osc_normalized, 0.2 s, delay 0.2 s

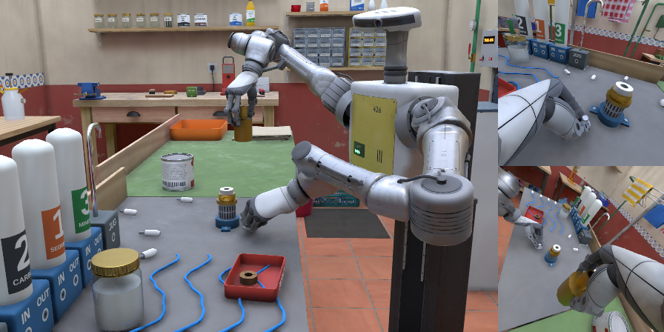R 443 -200 253, 0 0 -100, 87 50 0, 46, tips 14 20 134, 26 82 135, 7 82 135, -11 47 60. L 519 73 33, 16 -67 -73, -97 -23 0, 0, tips 17 -38 134, 17 -61 135, 7 -48 73, -11 -44 65. Base. Camera 900 1162 457, -32 -92 -23, -94 33 -1

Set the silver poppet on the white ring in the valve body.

[0.000, 0.000, 0.000, 0.000, 0.000, 0.000, 0.40, 0.000, 0.000, 0.000, 0.000, 0.000, 0.000, 0.000, 0.000, 0.000, 0.000, 0.000, 0.000, 0.021, -0.046, 0.204, -0.001, 0.001, 0.039, 0.99, 0.000, 0.000, 0.000, 0.000, 0.000, 0.000, 0.000, -0.004, -0.017, 0.000, -0.004, -0.006, 0.000, 0.000, 0.000]
